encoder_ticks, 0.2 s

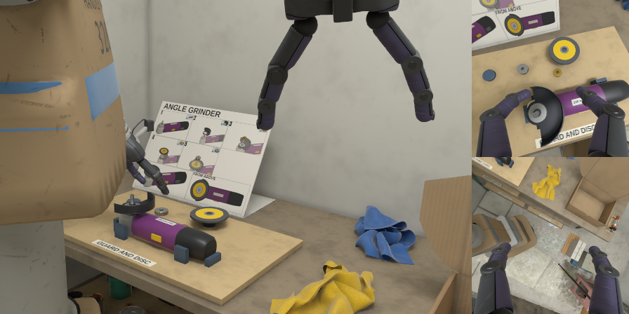R joints 114 42 -74 143 -84 17 -135, 306 -178 1235, 27 24 -93, 87 -48 13, 126, tips 0 -74 146, 0 74 147. L joints -41 35 34 112 -42 -38 160, 251 551 926, 51 20 -84, 40 -91 2, 74, tips 0 51 146, 0 -40 143. Torso joints 666. Base. Camera 53 -583 1316, 33 91 -27, 94 -33 4
3344,2522,1202,3672,1095,2240,508,126,0,-74,146,0,74,147,1578,2451,2433,3317,1575,1616,3865,74,0,51,146,0,-40,143,666,0,0,2048

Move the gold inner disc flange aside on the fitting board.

3344,2522,1202,3674,1095,2240,510,126,0,-74,146,0,74,147,1689,2567,2347,3169,1480,1702,3815,58,0,43,143,0,-30,131,666,0,0,2048
